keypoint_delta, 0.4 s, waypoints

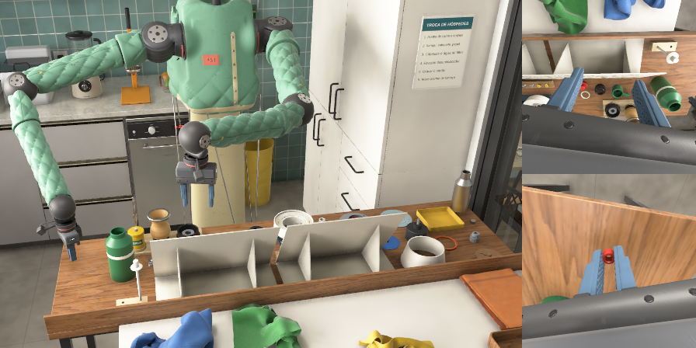R -677 1233 1625, 0 100 0, -56 0 83, 15. L -177 848 1380, 0 100 0, -100 0 4, 64. Base. Camera 2081, 0 48 88, 100 -1 0

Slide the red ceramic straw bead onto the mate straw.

R589400572499500506500500496 L501500501499499499499499499
